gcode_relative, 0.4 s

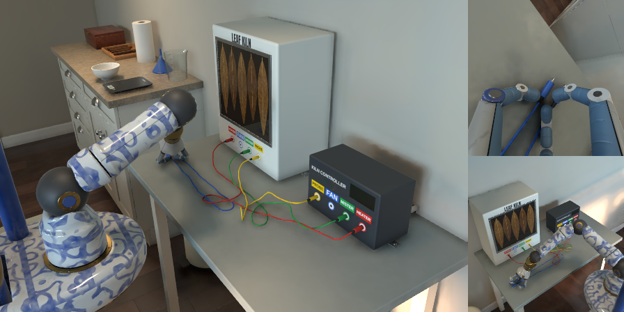R 490 469 9, 14 58 -80, 94 18 29, 21, tips 0 -19 132, 17 10 132, -15 10 132. Base. Camera -9 -946 758, 42 78 -46, 87 -50 -5

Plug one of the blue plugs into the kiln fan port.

G91 G1 X0.5 Y-0.1 Z-1.4 A0.0 B0.0 C0.0 S13.4
M100 (thumb) 0.0 5.5 0.1
M100 (index) -3.7 -1.6 0.2
M100 (middle) 4.7 -2.1 0.1
